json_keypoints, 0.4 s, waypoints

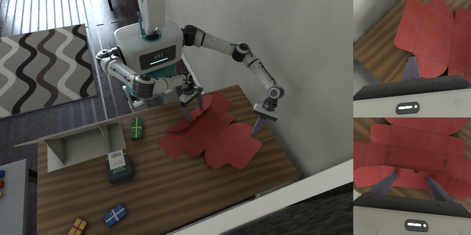R 370 128 41, 39 12 -91, 30 -96 0, 110. L 658 350 69, 31 -43 -84, -78 -62 3, 0. Base. Camera 873 -310 1042, -45 27 -85, 47 88 3
{"right": {"points": [323.4, 113.5, 150.8, 351.0, 189.8, 41.2, 389.3, 65.9, 41.3]}, "left": {"points": [620.7, 401.5, 170.1, 650.6, 343.3, 69.0, 666.3, 355.7, 68.5]}, "base": [0.0, 0.0, 0.000]}

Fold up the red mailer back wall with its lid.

{"right": {"points": [323.8, 113.5, 146.1, 350.4, 189.1, 35.6, 388.2, 64.7, 36.1]}, "left": {"points": [611.7, 403.3, 206.6, 630.4, 335.5, 108.8, 644.3, 349.1, 104.1]}}
